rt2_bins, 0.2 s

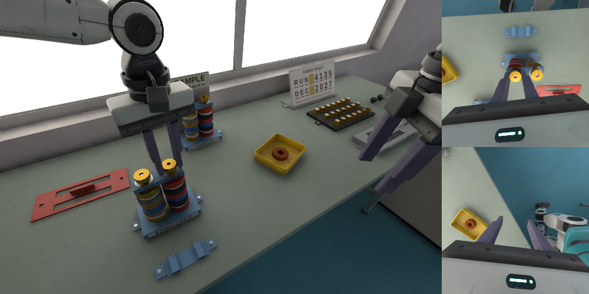R 377 -320 1052, 0 0 -100, -98 21 0, 69. L 450 84 1023, 0 0 -100, -49 87 0, 31. Base. Head -4 41. Camera 154 -6 1328, 75 -6 -66, -8 -100 0

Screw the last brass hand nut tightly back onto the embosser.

0 128 128 128 128 128 128 117 128 128 128 128 128 42 215 128 128 128 128 128
